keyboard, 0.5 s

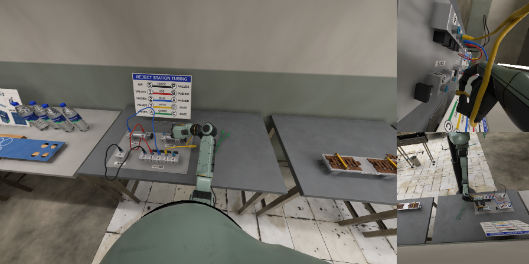R -143 628 593, -40 46 79, -90 -4 -43, 0, tips 21 41 129, 31 63 131, 8 55 76, -13 52 67. Base. Head -15 48. Camera 737, 0 74 67, 100 0 0

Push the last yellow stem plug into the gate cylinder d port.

> a2 f11 w1 k12 q3 l10 thumb 1 8 -4 index 1 -6 -5
